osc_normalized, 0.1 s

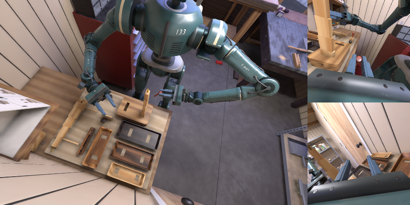R 481 -147 196, 56 83 4, 79 -52 -33, 49. L 263 68 129, 8 -97 -21, -100 -8 0, 16. Base. Camera 682 63 828, -44 -2 -90, -30 95 12

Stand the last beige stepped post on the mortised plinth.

[0.041, -0.069, -0.051, -0.063, 0.071, -0.048, 0.10, 0.000, 0.000, 0.000, 0.000, 0.000, 0.000, 1.00, 0.000, 0.000, 0.000]
